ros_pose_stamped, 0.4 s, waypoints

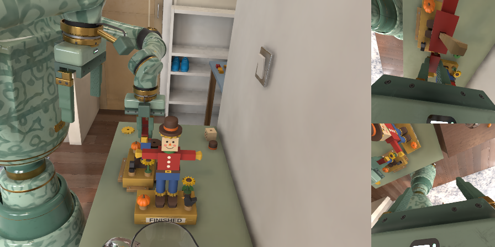R 361 -243 394, -9 0 -100, 0 -100 0, 110. L 431 -15 199, 1 0 -100, 99 17 1, 19. Base. Camera 604 -717 635, -7 88 -48, 99 12 8
right_pose: {position: {x: 0.3614, y: -0.2434, z: 0.3942}, orientation: {x: -0.999, y: -0.001, z: 0.044, w: 0.001}}
right_gripper: {position: 0.1100}
left_pose: {position: {x: 0.4311, y: -0.0153, z: 0.1994}, orientation: {x: 0.645, y: 0.764, z: 0.003, w: 0.004}}
left_gripper: {position: 0.0191}
base: {forward: 0.0000, left: 0.0000, turn_left: 0.000}

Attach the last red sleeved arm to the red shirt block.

right_pose: {position: {x: 0.3612, y: -0.2431, z: 0.3943}, orientation: {x: -0.999, y: -0.001, z: 0.044, w: 0.001}}
left_pose: {position: {x: 0.4289, y: -0.0034, z: 0.1996}, orientation: {x: 0.645, y: 0.764, z: 0.003, w: 0.003}}
left_gripper: {position: 0.0131}
base: {forward: 0.0000, left: -0.0001, turn_left: 0.000}
